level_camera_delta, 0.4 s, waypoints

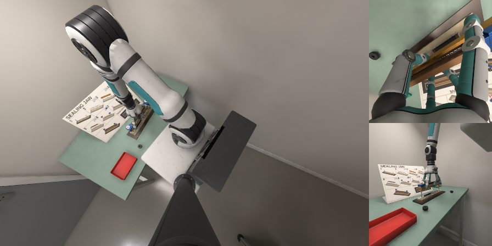R -333 832 380, 0 100 0, -90 0 43, 38, tips 0 -19 146, 94 -31 143, 16 26 145, -16 27 145, -91 -29 144. Base. Camera 927, 0 93 36, 100 0 0

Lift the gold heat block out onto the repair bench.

R500477500500499500485t500529479i498501501m489474486r510473486l501500500 B500500500
